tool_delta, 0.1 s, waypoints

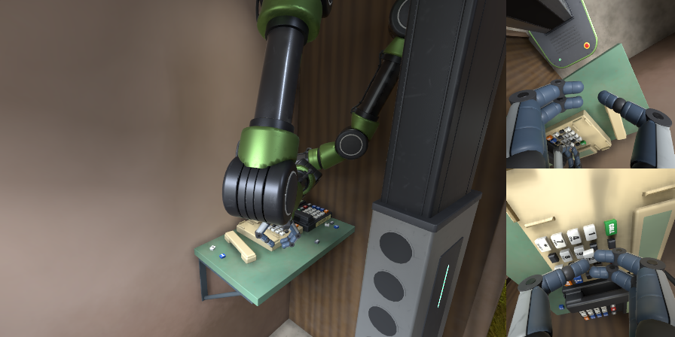R 96 536 975, 8 98 16, -59 -9 81, 2, tips 0 -10 129, 12 13 131, -12 5 129. L 72 465 692, 0 100 0, -100 0 -10, 18, tips 0 18 130, 12 -17 131, -12 -17 131. Base. Camera 1392, 0 30 95, 100 0 0

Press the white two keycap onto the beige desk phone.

R503507505507498518498t500505497i500494497m500500500 L500500500500500499501t500500500i500500500m500500500 B501500500
